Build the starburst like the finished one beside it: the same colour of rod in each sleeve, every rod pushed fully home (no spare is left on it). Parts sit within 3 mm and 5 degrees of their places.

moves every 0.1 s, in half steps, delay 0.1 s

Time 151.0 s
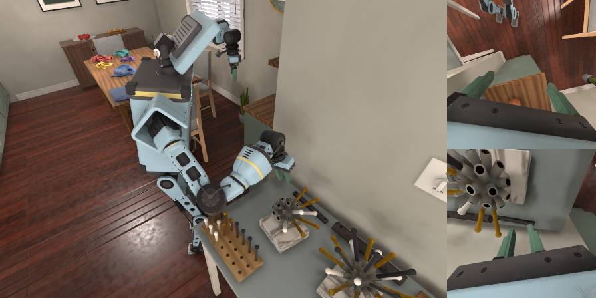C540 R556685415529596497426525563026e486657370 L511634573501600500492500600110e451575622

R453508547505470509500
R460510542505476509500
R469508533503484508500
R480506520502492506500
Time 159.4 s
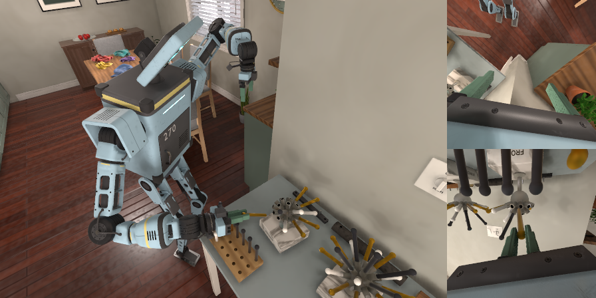C540 R516687375595512529469524592016e387684363 L526634512501600499539500592110e495575584

R504500500
hold
hold
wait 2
R508502505502498499500
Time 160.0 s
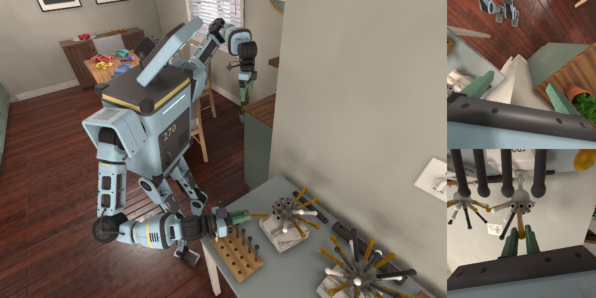C540 R517687375595510529470525592016e389687366 L526634512501600499539500592110e495575584

R517502511
R519504512500498500500
R517504511501498502500
R514504508
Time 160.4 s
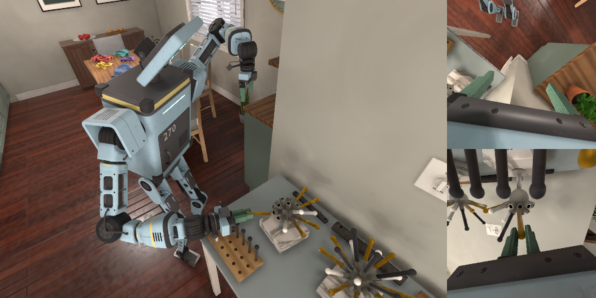C540 R520688377595509530469524592016e392688367 L526634512501600499539500592110e495575584

R512504504
R511504502
R511504502
R512504504
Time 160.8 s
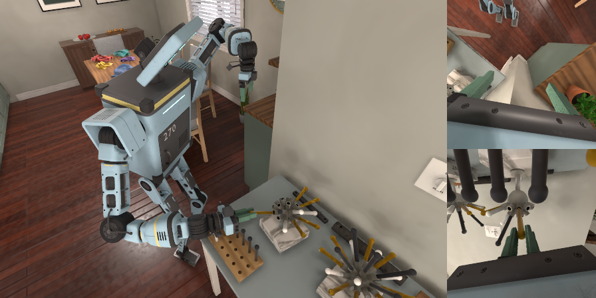C540 R523688378595510530468523592016e395688367 L526634512501600499539500592110e495575584

R512504504
R511504502
R511504502
hold
